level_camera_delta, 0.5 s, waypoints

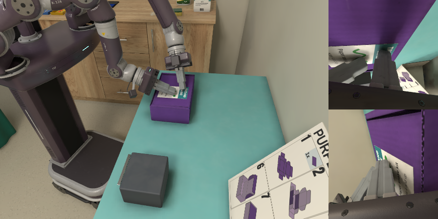R 8 512 690, 90 39 -18, -39 92 8, 0. L 50 506 709, 14 78 -61, 94 -30 -17, 0. Base. Camera 599, -3 66 75, 100 4 0

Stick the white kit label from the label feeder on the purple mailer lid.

R500505500500500502500 L515494496501500501500 B500500500
